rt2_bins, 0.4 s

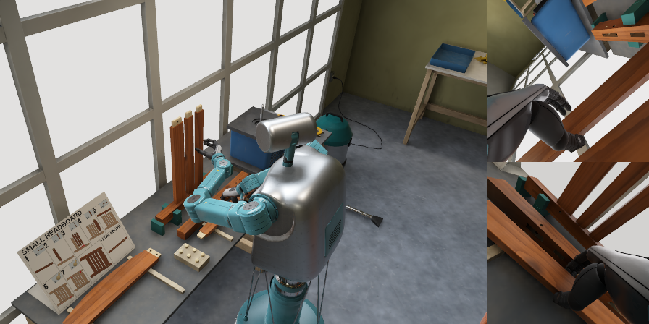R 433 -152 53, 0 -1 -100, 100 -1 0, 39, tips 15 20 124, 20 74 126, 4 74 125. L 620 -173 335, 100 1 1, -1 100 0, 53, tips 15 -13 125, 21 -80 125, 4 -81 126. Base. Camera -385 1175 1474, 40 -70 -59, -84 -53 6

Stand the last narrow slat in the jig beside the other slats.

0 128 128 130 128 128 128 191 128 128 128 128 128 128 128 128 128 111 129 138 128 128 128 114 128 128 128 128 128 128 128 128 128 128 128 128
